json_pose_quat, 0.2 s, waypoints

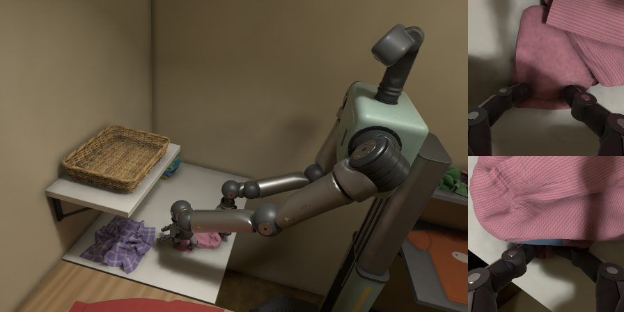R 485 -1 818, 7 7 -99, 79 -62 2, 14, tips 0 -18 143, 23 98 133, 0 14 144, -23 99 132. L 606 116 820, 1 -22 -98, -100 5 -3, 32, tips 0 26 145, 23 -103 129, 0 -23 146, -23 -98 133. Base. Camera 309 959 1833, 14 -83 -53, -96 -25 13
{"right": {"position": [0.485, -0.001, 0.818], "rotation": [0.016, -0.898, -0.437, -0.049], "gripper": 0.014, "thumb": [0.000, -0.018, 0.143], "index": [0.023, 0.098, 0.133], "middle": [0.000, 0.014, 0.144], "ring": [-0.023, 0.099, 0.132]}, "left": {"position": [0.606, 0.116, 0.820], "rotation": [0.071, 0.683, -0.722, 0.085], "gripper": 0.032, "thumb": [0.000, 0.026, 0.145], "index": [0.023, -0.103, 0.129], "middle": [0.000, -0.023, 0.146], "ring": [-0.023, -0.098, 0.133]}, "base": [0.000, 0.000, 0.000]}

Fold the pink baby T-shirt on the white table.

{"right": {"position": [0.486, -0.002, 0.816], "rotation": [0.014, -0.898, -0.437, -0.049], "gripper": 0.000, "thumb": [0.000, 0.007, 0.131], "index": [0.023, 0.093, 0.138], "middle": [0.000, -0.020, 0.124], "ring": [-0.023, 0.094, 0.137]}, "left": {"position": [0.606, 0.116, 0.817], "rotation": [0.069, 0.684, -0.721, 0.087], "gripper": 0.024, "thumb": [0.000, 0.021, 0.145], "middle": [0.000, -0.019, 0.146], "ring": [-0.023, -0.102, 0.129]}}
